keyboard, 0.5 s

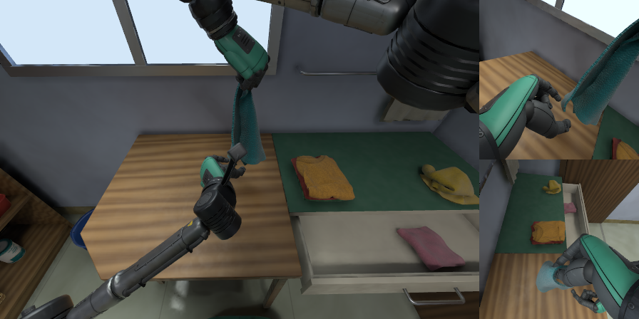R 18 191 454, -7 89 46, 91 24 -34, 0, tips 9 41 124, 17 53 126, 6 45 63, -10 43 56, -22 42 51. L -18 373 358, 49 55 68, 80 1 -59, 24, tips 15 -19 124, 15 -74 125, 6 -44 74, -10 -40 66, -21 -39 60. Base. Head 0 41. Camera 1375, 0 70 71, 100 0 0

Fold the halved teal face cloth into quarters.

L> d1 f2 w20
